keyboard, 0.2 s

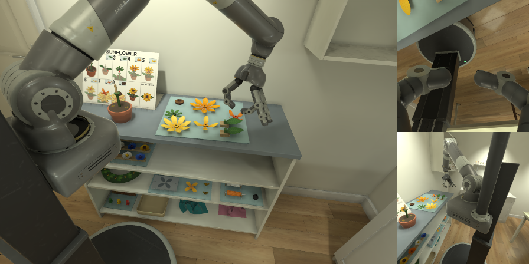R 173 412 675, -23 95 -20, 79 6 -61, 27, tips 0 -27 158, 30 122 159, 0 24 160, -30 122 159. Base. Camera 608, 3 62 79, 100 -5 0

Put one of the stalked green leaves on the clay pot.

> a5 f13 w12 k1 e14
